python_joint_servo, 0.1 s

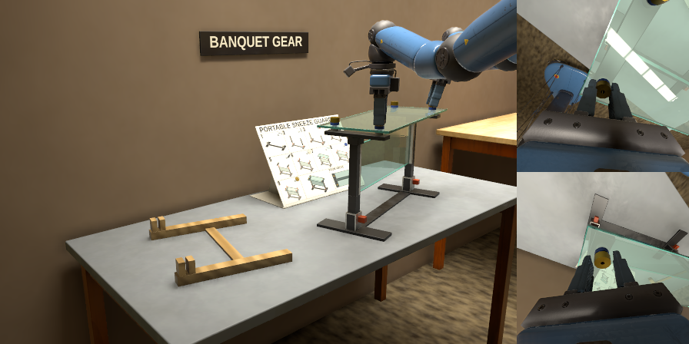R joints 51 58 48 14 -102 -74, 538 -686 343, 22 11 -97, -46 89 0, 36. L joints -41 58 49 0 -106 -127, 561 -209 342, 0 0 -100, 21 -98 0, 25. Torso joints 731. Base. Camera 132 1030 532, 54 -80 -25, -83 -55 -2
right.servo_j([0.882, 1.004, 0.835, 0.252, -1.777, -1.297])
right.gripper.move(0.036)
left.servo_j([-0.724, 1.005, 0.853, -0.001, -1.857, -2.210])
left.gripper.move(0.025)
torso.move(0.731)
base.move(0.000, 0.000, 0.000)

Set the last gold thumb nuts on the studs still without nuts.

right.servo_j([0.833, 1.048, 0.762, 0.102, -1.785, -1.285])
left.servo_j([-0.726, 0.998, 0.861, -0.007, -1.853, -2.623])
left.gripper.move(0.000)
